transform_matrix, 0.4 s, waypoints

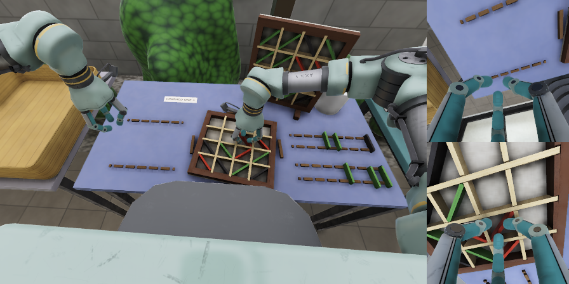R 477 -82 41, -1 2 -100, 59 -81 -2, 23, tips 0 -20 146, 16 9 146, -16 10 146. L 414 328 176, 0 0 -100, 21 -98 0, 21, tips 0 18 147, 17 -9 147, -16 -9 147. Base. Camera 95 6 598, 54 4 -84, 7 -100 0
right matrix: 0.808 0.589 -0.012 0.477 0.589 -0.808 0.016 -0.082 -0.001 -0.020 -1.000 0.041; gripper: 0.023; thumb: 0.000 -0.020 0.146; index: 0.016 0.009 0.146; middle: -0.016 0.010 0.146
left matrix: 0.978 0.209 -0.003 0.414 0.209 -0.978 -0.004 0.328 -0.003 0.003 -1.000 0.176; gripper: 0.021; thumb: 0.000 0.018 0.147; index: 0.017 -0.009 0.147; middle: -0.016 -0.009 0.147
base: 0.000 0.000 0.000

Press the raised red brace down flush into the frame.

right matrix: 0.808 0.588 -0.017 0.476 0.589 -0.808 0.016 -0.082 -0.004 -0.023 -1.000 0.031; gripper: 0.027; thumb: 0.000 -0.021 0.147; index: 0.020 0.012 0.149; middle: -0.019 0.010 0.148
left matrix: 0.978 0.209 -0.003 0.414 0.209 -0.978 -0.003 0.328 -0.004 0.002 -1.000 0.175; index: 0.016 -0.009 0.147
base: 0.000 0.000 0.001
